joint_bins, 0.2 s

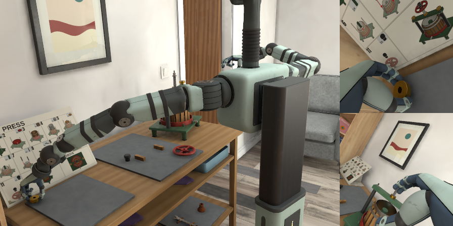R joints 107 92 92 104 38 -53 -81, 427 -300 357, 6 67 -74, 60 57 56, 60, tips 12 3 105, 20 75 105, 6 76 105, -8 34 55. L joints 86 66 28 32 9 -20 -35, 426 759 28, -1 2 -100, -70 -71 -1, 33, tips 13 -16 104, 20 -61 105, 5 -62 106, -8 -34 55. Torso joints 822. Base. Camera -689 945 643, 77 -57 -30, -61 -79 -5

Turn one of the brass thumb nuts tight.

128 128 128 128 128 128 128 192 128 128 128 128 128 128 128 128 128 128 128 128 128 128 128 128 128 128 128 90 128 128 128 128 130 128 128 126 128 128 128 128 128 128 128 128
